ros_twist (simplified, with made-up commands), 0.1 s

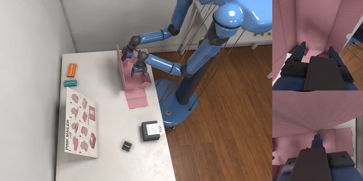R 506 -166 872, 44 0 -90, 1 -100 1, 0. L 421 14 878, 9 0 -100, -100 0 -9, 80. Base. Camera 707 859 2180, -16 -47 -87, -97 23 5

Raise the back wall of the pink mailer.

right_twist: {linear: {x: 0.000, y: 0.000, z: 0.000}, angular: {x: 0.00, y: 0.00, z: 0.00}}
right_gripper: {position: 0.000}
left_twist: {linear: {x: -0.099, y: 0.143, z: 0.077}, angular: {x: -0.01, y: -0.22, z: -0.01}}
left_gripper: {position: 0.080}
cmd_vel: {linear: {x: 0.002, y: 0.000}, angular: {z: 0.01}}
